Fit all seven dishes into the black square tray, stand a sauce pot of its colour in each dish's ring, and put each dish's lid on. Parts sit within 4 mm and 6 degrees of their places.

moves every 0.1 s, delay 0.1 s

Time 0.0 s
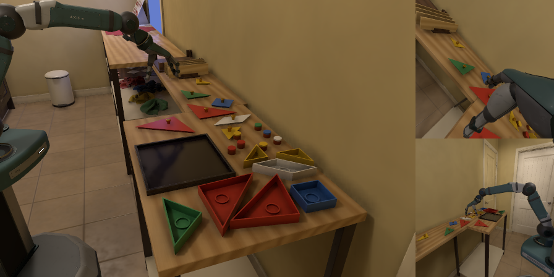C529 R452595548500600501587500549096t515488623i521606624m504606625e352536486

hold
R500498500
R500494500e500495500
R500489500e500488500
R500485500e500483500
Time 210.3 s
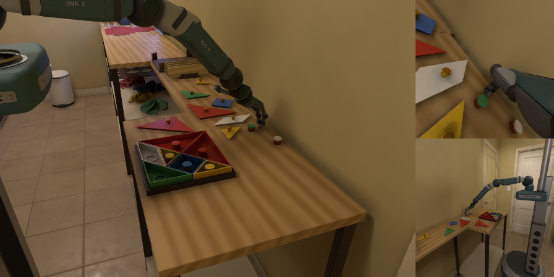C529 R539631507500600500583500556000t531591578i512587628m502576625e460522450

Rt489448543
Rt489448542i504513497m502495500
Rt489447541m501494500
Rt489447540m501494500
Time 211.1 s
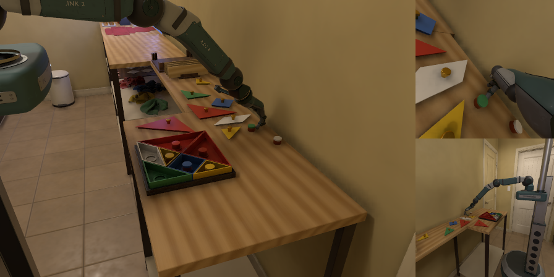C529 R539631507500600500583500556000t531593582i511606623m504564625e460522450

Rt490446539m500495500
Rt490446539i505501500m501495500
Rt490446539m501495500
Rt490446539m501495500
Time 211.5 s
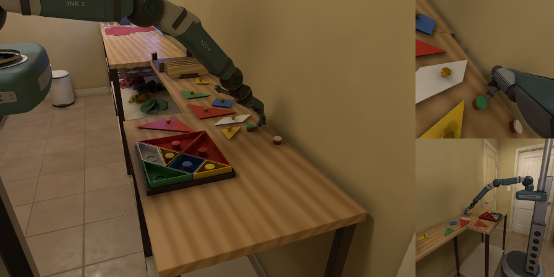C529 R539631507500600500583500556000t530593582i511607622m504558625e460522450

Rt490446539i505501500m500495500
Rt491446540m500495500
Rt491445540i505495503m500500499
Rt492445539i505493503m500500499
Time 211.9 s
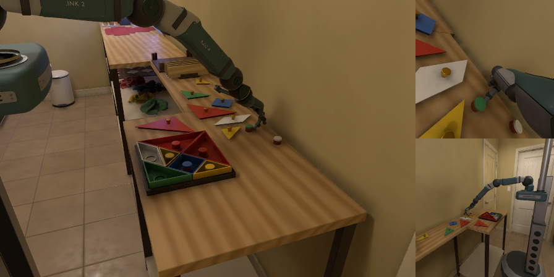C529 R539631507500600500583500556000t529593582i511608622m504553625e460522450

Rt491445539i506492503m500498500
Rt491445539i506494503
Rt491445539i506496502
Rt491445539
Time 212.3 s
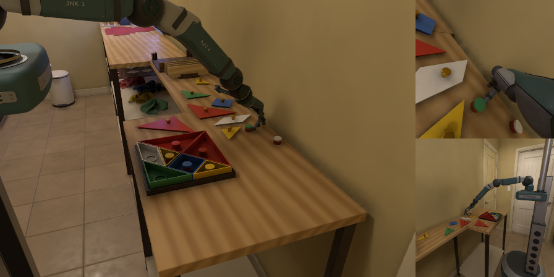C529 R539631507500600500583500556000t529593582i510605623m504551625e460522450

Rt491445539
Rt491445539
Rt491445539
Rt491445539
Rt491445539i506500501
Rt492445540i506498502m500499500
Rt492445540
Rt492445539m500499499
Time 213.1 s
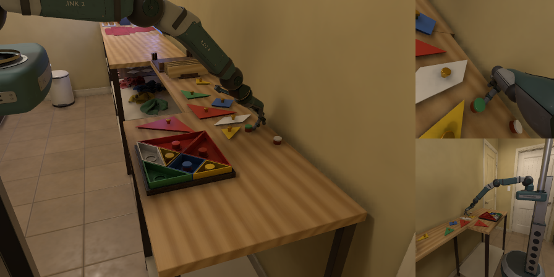C529 R539631507500600500583500556000t529593582i510605623m504550625e460522450

Rt491445539
Rt491445540
Rt491445540
Rt491445539
Rt491445539
Rt491445539
Rt491445539
Rt491445539
Rt491445539
Rt491445539
Rt491445539
Rt491445539
Rt491445539
Rt491445539
Rt491445539
Rt491445539
Rt491445539
Rt491445539
Rt491445539
Rt491445539
Rt491445540
Rt491445540
Rt491445539
Rt491445539
Rt491445539
Rt491445540
Rt491445540
Rt491445539
R500495500t491445539
R500487500t491445539e500487500
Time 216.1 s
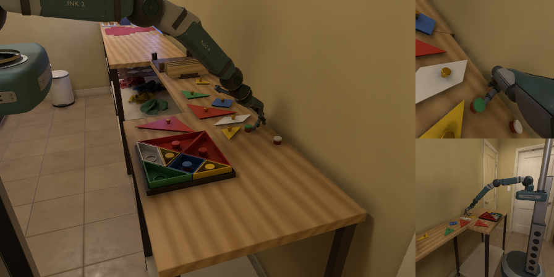C529 R539630507500600500583500556000t529593582i510606623m504549624e460521450

R500479500t491445540e500480500
R500475500t491445540e500475500
R500478499t491445539e500478500
R500480500t491445539e500480500
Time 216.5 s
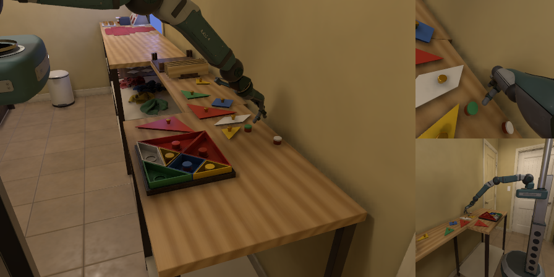C529 R539621507500600500583500556000t529593582i510606623m504549624e460511450

R500483500t491445539e500483500
R500489500t491445540e499490499
Rt491445540
Rt491445539
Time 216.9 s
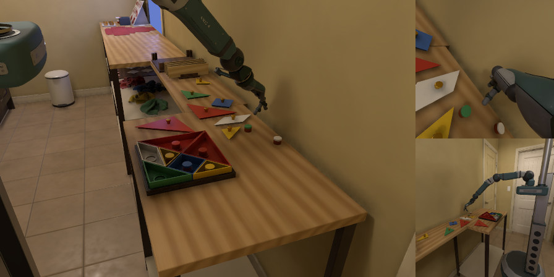C529 R539615507500600500583500556000t529593582i510606623m504549624e460506450

R500500500t491445539
Rt491445539
Rt491445540
Rt491445540
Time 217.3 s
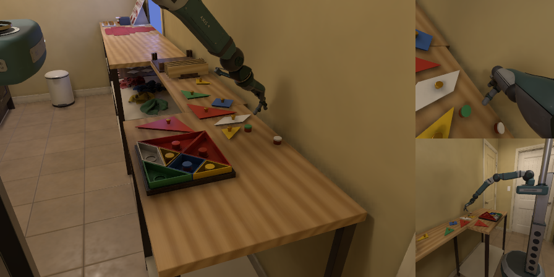C529 R539615507500600500583500556000t529593582i510606623m504549624e460506450

R499500499t491445539
R493500492500501500500t491445539
R484500482t491445539
R476500473500501500500t491445540
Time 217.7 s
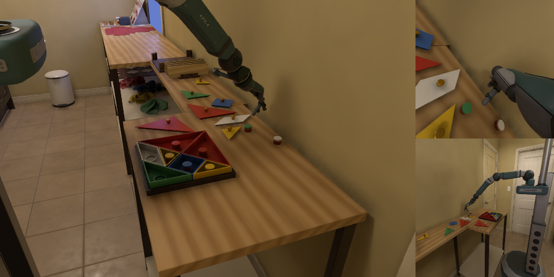C529 R535615503500600500584500555000t529593582i510606623m504549624e461501449

R470500467500502500500t491445540
R466500464500503501500t491445539
R465501462t491445539
R465501461499502501500t491445539
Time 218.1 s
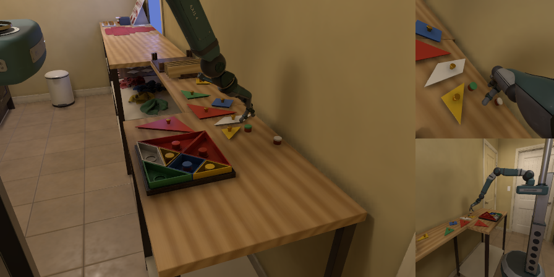C529 R523615490500600501585499552000t529593582i510606623m504549624e461489447

R465501461500503501500t491445540
R464501461500503501500t491445540
R465501461500503501500t491445539
R465501461500504501500t491445539
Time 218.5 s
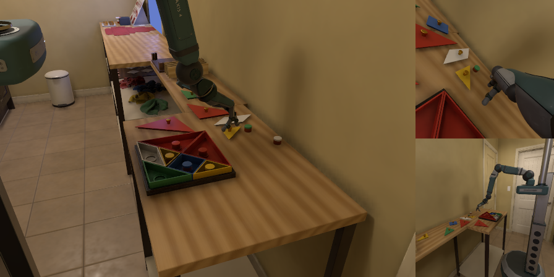C529 R506615470501600501588499548000t529593582i510606623m504549624e461478442

R465501461500504501500t491445539
R465501461499504501500t491445540
R465501461499504501500t491445540
R465501460500505500500t491445539
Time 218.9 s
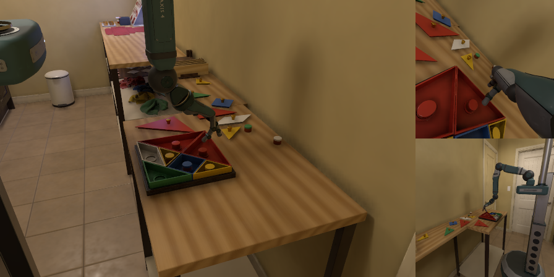C529 R490616453500600500591500542000t529593582i510606623m504549624e463475436

R465501460500506500500t491445539
R465501460500507501500t491445539
R465501461500507501500t491445540
R467501463500507500500t491445540
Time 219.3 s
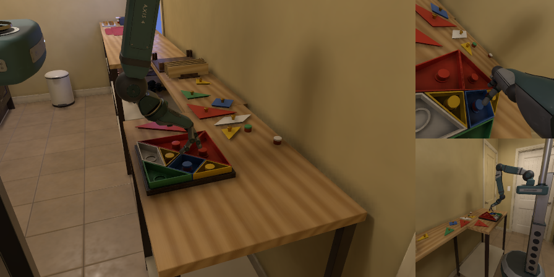C529 R475616436500600501595500532000t529593582i510606623m504549624e466477429

R472502467500507500500t491445539
R481506477499505501500t491445539
R489511487499503501500t491445539
R495509493500502500500t491445540
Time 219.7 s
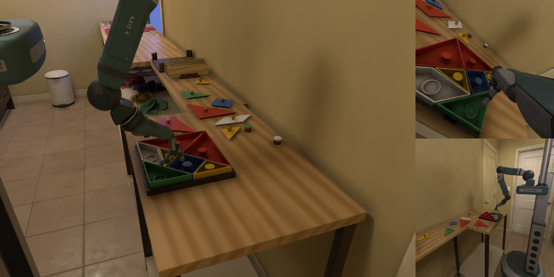C529 R466618426500600500597500525000t529593582i510606623m504549624e469481424

Rt491445540
Rt491445539
Rt491445539
Rt491445539
Rt491445540
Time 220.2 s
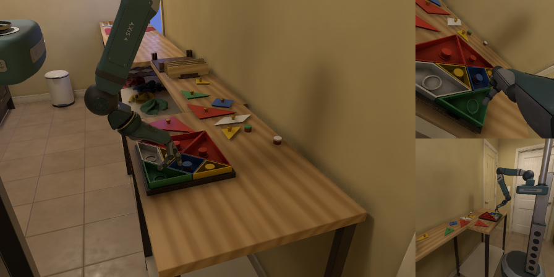C529 R465619425500600500597500524000t529593582i510606623m504549624e470485423

Rt491445540
Rt491445539
Rt491445539
Rt491445539
Rt491445540
Rt491445540
Rt491445539
Rt491445539
Rt491445539
Rt491445540
Rt491445540
Rt491445539
Rt491445539
R500494500t491445539
R500484500t491445540
R499484500t491445540
R499492500t491445539
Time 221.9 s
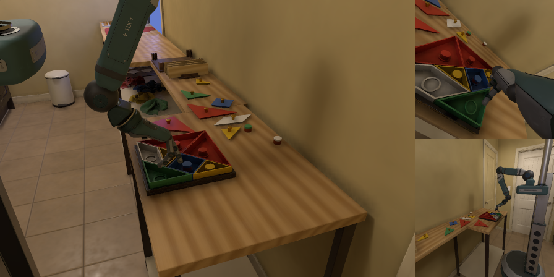C529 R465615425500600500597500524000t529593582i510606623m504549624e469479422

Rt491445539
Rt491445539
Rt491445540
R500500500t491445540
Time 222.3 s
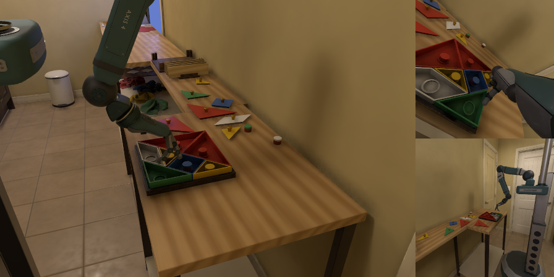C529 R465614425500600500597500524000t529593582i510606623m504549624e469479422

Rt491445539
Rt491445539
Rt491445539
Rt491445540
Rt491445540
Rt491445539
Rt491445539
Rt491445539
Rt491445540
R503500503500499500500t494450538i505495502m500501500
R510501511500497500500t495442540i504491504m500509502
R518501521500495500500t493431540i504483505m500520502
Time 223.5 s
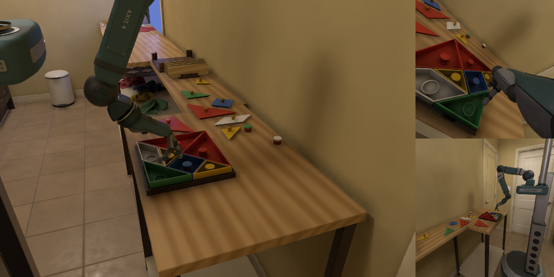C529 R467614427500600500597500526000t530593582i510604623m504552625e468478424

R527501531500493500500t495424540i504480505m500523501
R533502537500492500500t494426540i505479504
R536502542500492500500t493426541i505483503m500510499
R538502544500492500500t494426543
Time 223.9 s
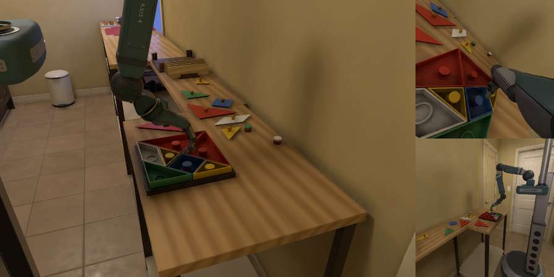C529 R481615443500600500593500537000t530592579i512592626m503572625e464475432

R538501544500493500500t491423542
R538501545500494500500t492424542m500503501
R537502544501495499500t493427542
R537502544501495499500t493424543
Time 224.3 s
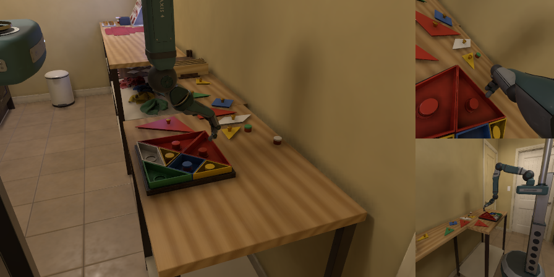C529 R495616460499600500589501545000t530592579i512592626m503573625e462475438

R537502544500495500500t495425542m500502500
R538502544500496500500t495424542i503490502
R537502544501496499500t493428542
R538502544501497499500t494428543m499501500
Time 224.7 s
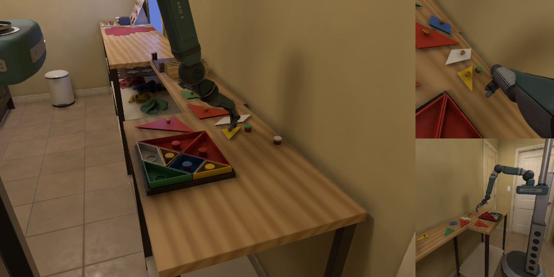C529 R512617479499600499586501551000t530592579i512591627m502574625e461481444

R538502544501497499500t494426543
R537502542501497499500t495426543
R533502538t491424543
R527503532500498499500t493428542
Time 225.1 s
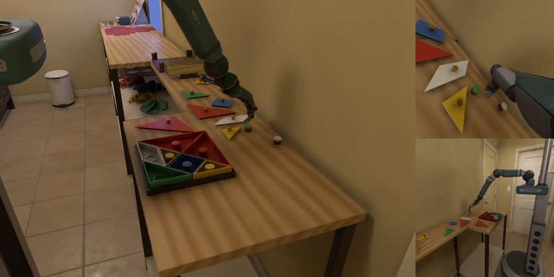C529 R528618499499600500584501555000t530592579i512590627m501574625e461494449

R519507522t493426542i504491502
R511509512t495426542
R504506504501500499500t491424542
R501502501t493428542
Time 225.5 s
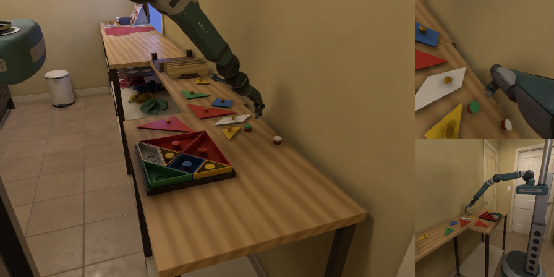C529 R535621507500600500583500556000t531591578i511591627m501575625e460509450

Rt492426543
Rt494426543
Rt492428543
Rt494427543
Rt494426542m501501500
Rt491424542
Rt491423543
Rt493430542
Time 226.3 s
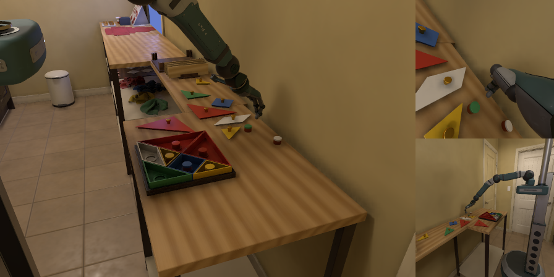C529 R535621507500600500583500556000t531591578i512590627m502575625e460509451

Rt491426543
Rt493427542
Rt493427542
Rt494427542
Rt494426543
Rt492427542
Rt491426542
Rt491425542
Rt493429542
R500503499t492426543
R500510497t494426542
R500517496500501500500t493428542
R500520497t494426542m501500500
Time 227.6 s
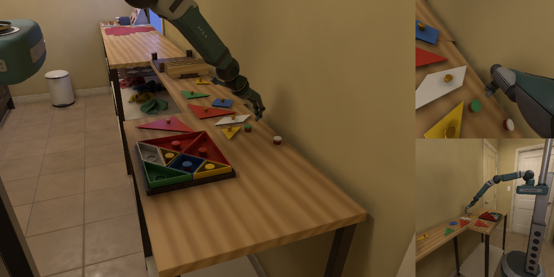C529 R535625506500600500583500556000t531591578i512590627m502575625e460513450

R500516499500500500500t491426542
R500509500t494430542
R500502500t491426542
Rt493428542
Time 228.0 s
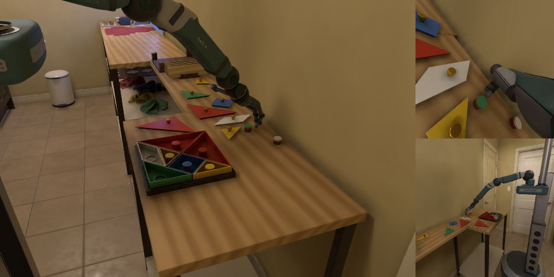C529 R535630506500600500583500556000t531591578i512590627m502575625e459519449

Rt492426542i502494501
Rt494431542
Rt491426542
Rt493429542
Rt493426543
Rt491425542
Rt490447542i505512497m501495500
Rt490448542
Rt490447542i504508498
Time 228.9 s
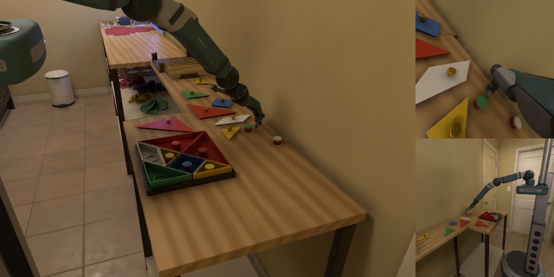C529 R535630506500600500583500556000t530592581i512599625m502572625e459518449

Rt490447540i504500501m501495500
Rt491446540i504497502
Rt491446539i505497501m501495500
Rt490446539i505498501m501495500
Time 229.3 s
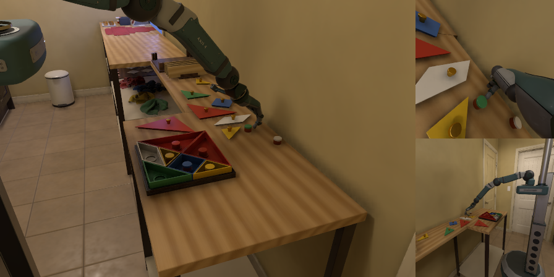C529 R535630506500600500583500556000t530593582i511601624m503568625e459518449

Rt490446539i505498501m501495500
Rt491446539m501495500
Rt491446539m500495500
Rt491446540m500495500
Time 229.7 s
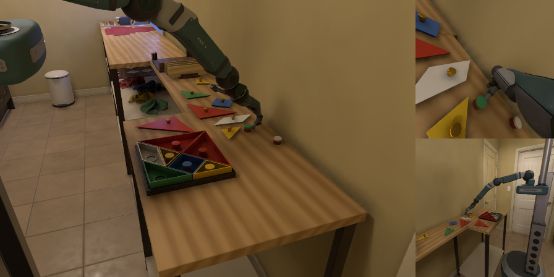C529 R535630506500600500583500556000t530593582i511601624m504562625e459518449

Rt491446540m500495500
Rt491446540m501495500
Rt491446540m501495500
Rt490446539i505502500m500495500
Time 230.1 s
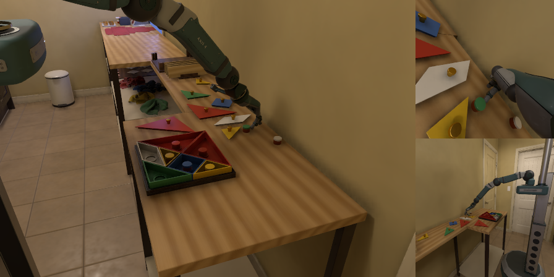C529 R535630506500600500583500556000t530593582i511602624m504555625e459518449

Rt491445540i505502501m500499500
Rt491445539i505498501m500500499
Rt491445540i506495503m500497500
Rt491445539i506495502
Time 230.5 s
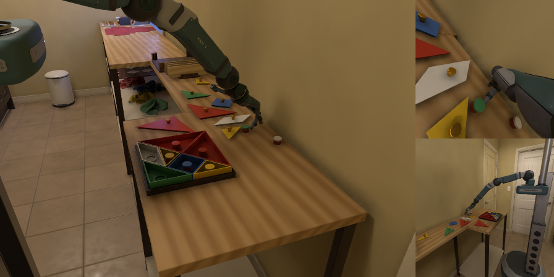C529 R535630506500600500583500556000t529593582i510604623m504553625e459518449

Rt491445539i506496502
Rt490445540i506498502
Rt490445540
Rt490445540
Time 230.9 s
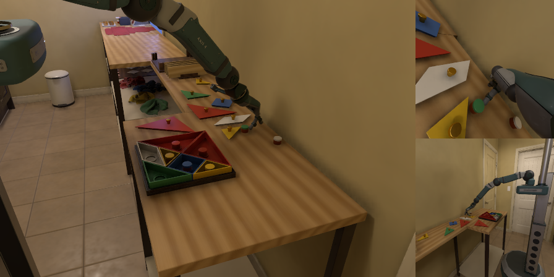C529 R535630506500600500583500556000t530593582i510607622m504550625e459518449

Rt490445539
Rt490445540i507498502
Rt491445539i506498501m500499499
Rt491445540
Rt491445539
Rt491445540
Rt491445540
Rt491445540
Rt491445540
Rt491445540
Rt491445540
Rt491445540
Rt491445540
Rt491445540
Rt491445540
Rt491445540
Rt491445540
Rt491445540
Rt491445540
Rt491445540
Rt491445540
Rt491445540
Rt491445540
Rt491445540
Rt491445540
Rt491445540
Rt491445540
Rt491445540
Rt491445540
Rt491445540
Rt491445540
Rt491445540
Rt491445540
R500499500t491445540
R500489500t491445540
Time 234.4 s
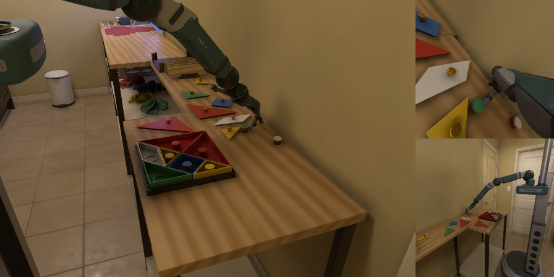C529 R535629506500600500583500556000t530593582i510609621m504549625e459518449

R499477499t491445540
R494470492t491445540
R485471483500501500500t491445540
R475480472500502501500t491445540
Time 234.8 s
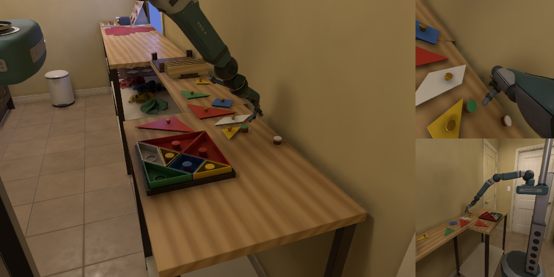C529 R532618502501600500583499555000t530593582i510609621m504549625e460501450

R467492462500503501500t491445540
R463499458t491445540
R462501457499503501500t491445540
R462501457499503501500t491445540
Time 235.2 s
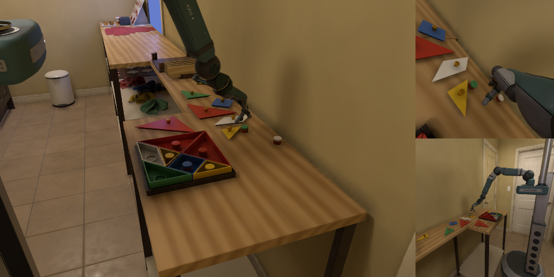C529 R519616487501600501585499553000t530593582i510609621m504549625e461488447

R463501457499503501500t491445540
R463501457500504501500t491445540
R463501456500505501500t491445540
R463501457500505501500t491445540
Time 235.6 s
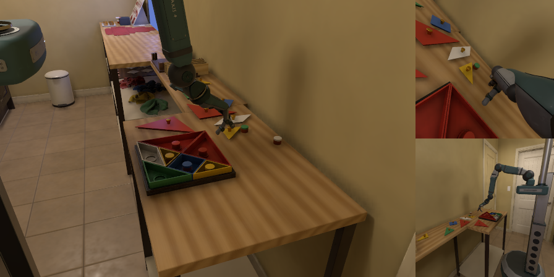C529 R503616469500600501588499547000t530593582i510609621m504549625e461478442

R463501457499505500500t491445540
R463501457499505500500t491445540
R463501457499506501500t491445540
R463501457500507501500t491445540
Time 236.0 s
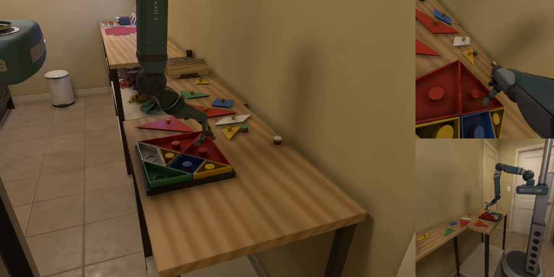C529 R484616448500600500592500539000t530593582i510609621m504549625e464475434

R463501457500508500500t491445540
R465501459500508500500t491445540
R468501462499508501500t491445540
R477505472499506501500t491445540
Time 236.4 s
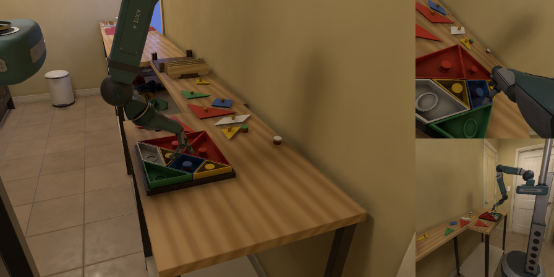C529 R470616432500600501596499529000t530593582i510609621m504549625e467478428

R486510483500504500500t491445540
R494509492t491445540
R499504497t491445540
Rt491445540
